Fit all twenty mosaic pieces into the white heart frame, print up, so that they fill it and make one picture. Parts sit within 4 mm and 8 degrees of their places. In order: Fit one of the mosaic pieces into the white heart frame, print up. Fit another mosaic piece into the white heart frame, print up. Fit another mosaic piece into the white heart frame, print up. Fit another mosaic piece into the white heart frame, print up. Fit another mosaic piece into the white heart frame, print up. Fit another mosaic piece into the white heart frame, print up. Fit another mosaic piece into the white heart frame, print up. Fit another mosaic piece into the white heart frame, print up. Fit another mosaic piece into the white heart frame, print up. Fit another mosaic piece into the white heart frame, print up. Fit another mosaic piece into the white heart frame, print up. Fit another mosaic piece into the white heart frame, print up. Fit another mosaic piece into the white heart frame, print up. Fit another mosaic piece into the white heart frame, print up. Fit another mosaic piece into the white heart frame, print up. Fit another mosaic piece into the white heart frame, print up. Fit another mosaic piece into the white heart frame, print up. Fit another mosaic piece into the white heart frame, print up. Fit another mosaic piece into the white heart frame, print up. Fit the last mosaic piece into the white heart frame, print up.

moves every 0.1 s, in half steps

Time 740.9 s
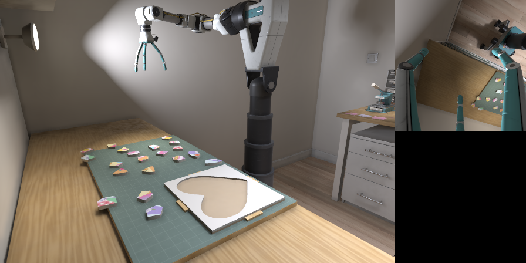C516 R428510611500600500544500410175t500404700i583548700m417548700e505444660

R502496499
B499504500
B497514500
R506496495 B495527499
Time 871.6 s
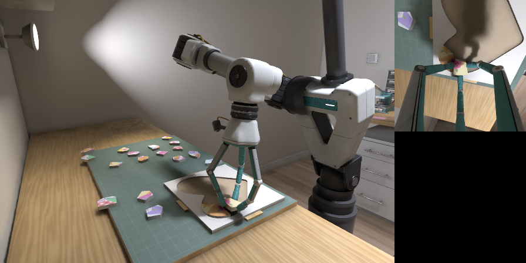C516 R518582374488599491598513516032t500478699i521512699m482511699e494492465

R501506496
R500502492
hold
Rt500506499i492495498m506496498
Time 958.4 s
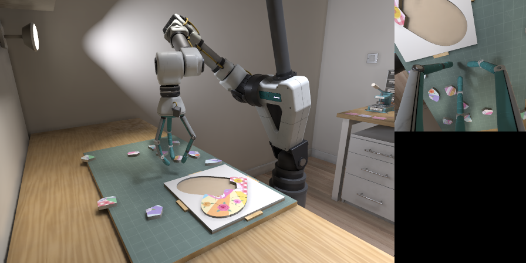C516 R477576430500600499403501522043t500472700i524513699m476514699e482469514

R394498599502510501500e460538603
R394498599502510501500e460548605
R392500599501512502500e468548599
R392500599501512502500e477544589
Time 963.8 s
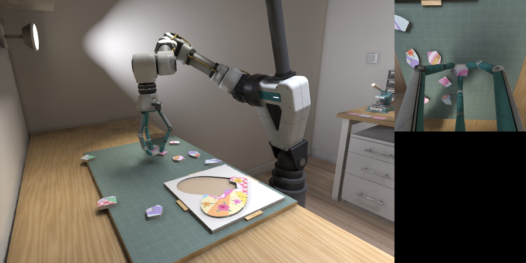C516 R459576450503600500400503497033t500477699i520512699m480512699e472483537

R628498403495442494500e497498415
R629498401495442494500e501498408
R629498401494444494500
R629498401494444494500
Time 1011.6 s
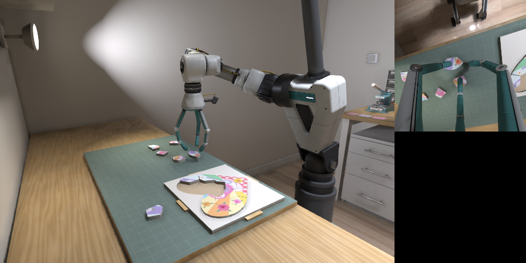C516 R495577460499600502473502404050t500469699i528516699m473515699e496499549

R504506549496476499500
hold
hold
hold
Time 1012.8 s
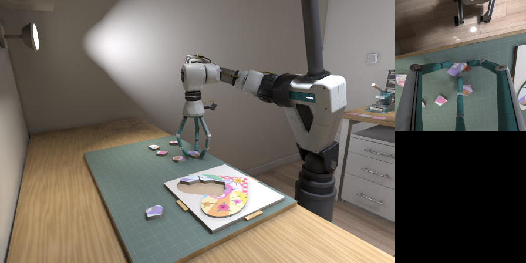C516 R495585466500600500484500401050t500469699i528516699m473515699e497506557

R502504499
hold
hold
hold
Rt500505500i496498500m504498500
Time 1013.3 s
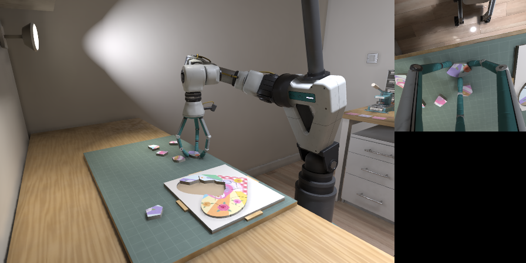C516 R495586466500600500484500401050t500469699i528516699m473515699e497506557

hold
Rt500504500m504498500
Rt500499500i501500500m499500500
Rt500504499i495497499m505497499
Rt500509498i490494498m511494497
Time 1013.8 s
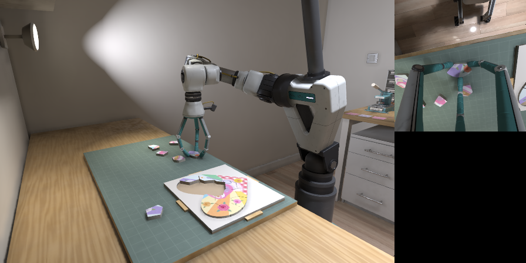C516 R495586466500600500484500401044t500472699i525514699m475514699e497506557

hold
Rm510493497
hold
Ri491495497
hold
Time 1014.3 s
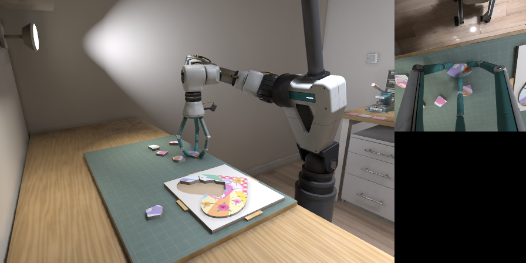C516 R495586466500600500484500401041t500474699i524513699m476514699e497506557

hold
R504490501
R502480499
R502468486e501482490
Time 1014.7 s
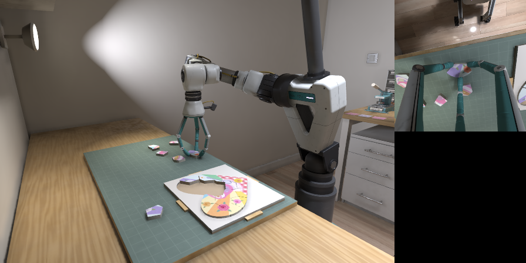C516 R495584466500600500484500401041t500474699i523513699m476514699e497506557

R501460469502500501500e495472469
R497458434504498501500e484462430
R497458401508498500500
R495470373508498500500
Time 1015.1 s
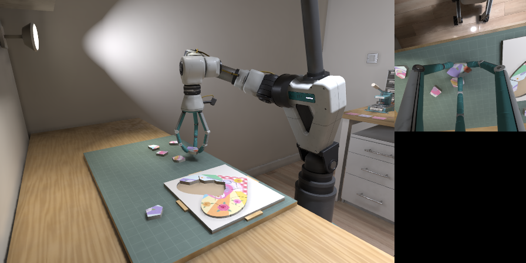C516 R494579459500600501484501401041t500474699i523513699m476514699e495499546

R494482356510498501500
R494494350510496503500e486484335
R494498348510496503500e498490330
R494502348508498502500e508502331
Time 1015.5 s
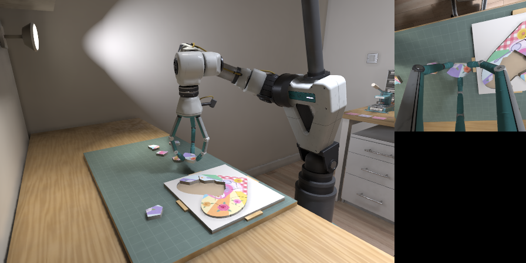C516 R492576431499600509486509401041t500474699i523513699m476514699e492495516

R494508350508498502500e516514338
R492512362508498502500e523524350
R495514381505498504500e528524368
R497512415503498503500
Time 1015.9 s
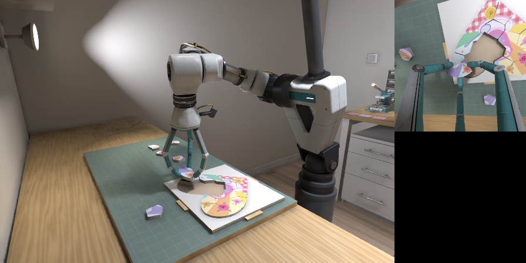C516 R490578407499599514487514402041t500474699i523513699m476514699e495498488

R501508450
R500502479
R502500494
hold
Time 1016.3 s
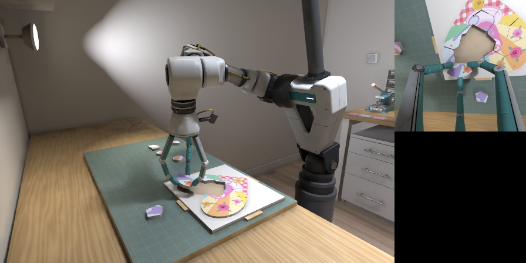C516 R489579401498599515488515402041t500474699i523513699m476514699e497499482

hold
R502498499
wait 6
R504500499500498500500
R504502499499496502500
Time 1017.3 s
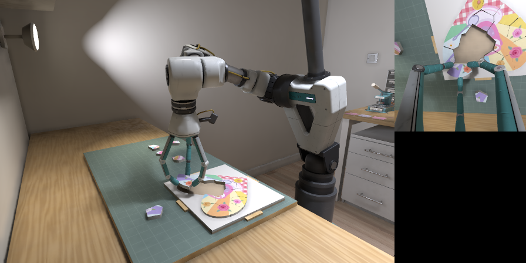C516 R490579401498599515488514402041t500474699i523513699m476514699e497499482

R504504499
R502506499
R502508501
R502510501
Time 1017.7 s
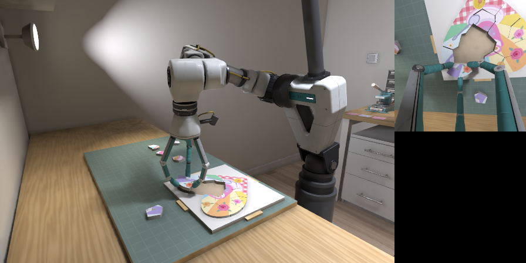C516 R490581401497599514489514402041t500474699i523513699m476514699e497500482

R502510501
R502510499
R500508500501508502500
R499504502501516502500
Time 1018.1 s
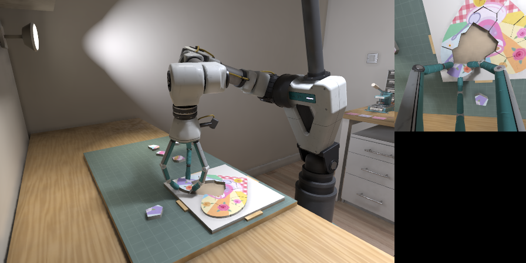C516 R489583401497599515488514402041t500474699i523513699m476514699e496501482

R499500502499516502500
Rt500506499i493496499m509495498
Rt500502499i498499499m503498499
Rt500499500i501500500m499500500
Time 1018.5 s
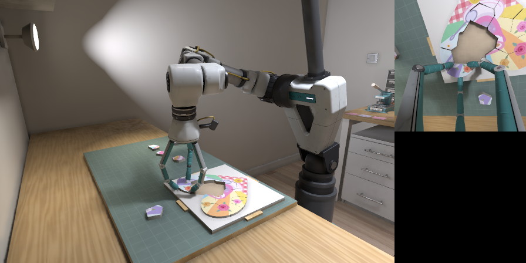C516 R489583401497599515481514403042t500473699i524514699m476514699e496501482

Rt500499500i501500500m499500500
Rt500498500i501501500m498501500
Rt500498500i502501500m498501500
Rt500498500
Rt500498500
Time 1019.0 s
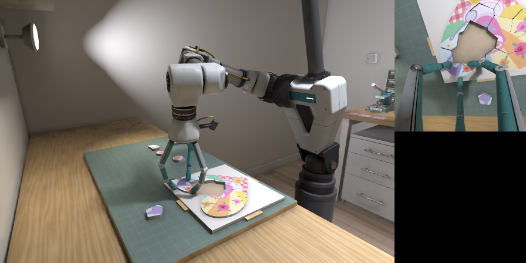C516 R489583401497599515481514403049t500469699i527515699m473516699e496501482

Ri501501500
Rt500499500
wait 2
R506494500496500511500
R508492500494498521500e505476510
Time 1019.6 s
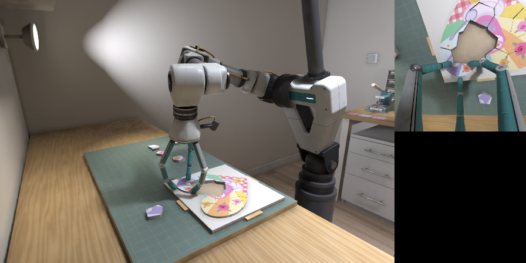C516 R489583401496599514481513403050t500469699i527516699m473516699e496501482

R506492502494498521500
R501494502
R495500503
R495500503
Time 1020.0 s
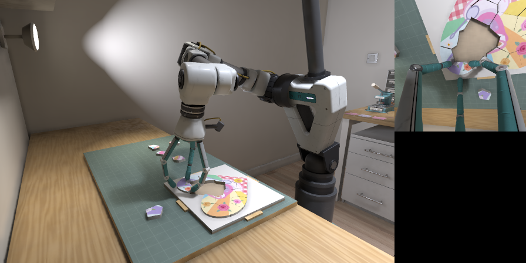C516 R488583401486598511481509402050t500469699i527516699m473516699e497497484

hold
hold
R504498499
R507498498
hold
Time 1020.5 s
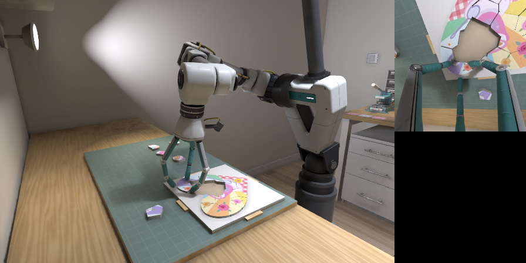C516 R488582401486598511481509402050t500469699i527516699m473516699e497497484

hold
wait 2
R502492499
R502486501
R499478510500498500500
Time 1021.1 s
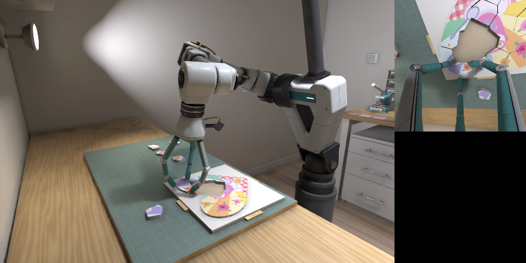C516 R489582401486598511481509402050t500469699i527516699m473516699e497497484

R492472525501496498500t500502500i499499500m502499500
R481470557499492496500t500504500i497498500m504498500
R467472586498488493500t500504500m504498500e475492595
R457478612496484493500t500503500i497498500
